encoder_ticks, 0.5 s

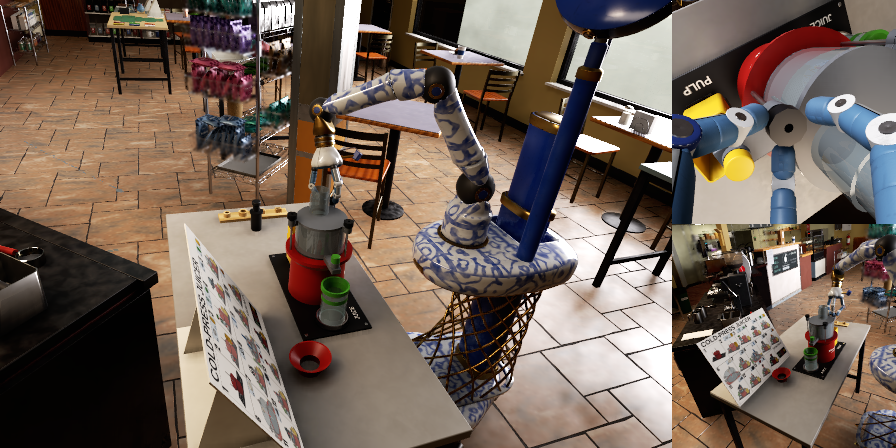R joints 11 26 -21 93 28 80 -78, 473 -113 272, -5 40 -91, 80 56 21, 30, tips 0 -20 145, 23 12 147, -19 10 145. Torso joints 490. Base. Camera 924 1011 878, -34 -80 -50, -94 34 9
2170,2342,1806,3110,2369,2955,1161,30,0,-20,145,23,12,147,-19,10,145,490,0,0,2048

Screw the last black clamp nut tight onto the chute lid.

2179,2406,1870,2998,2260,3052,930,28,0,-18,144,23,13,147,-18,11,145,490,0,0,2048
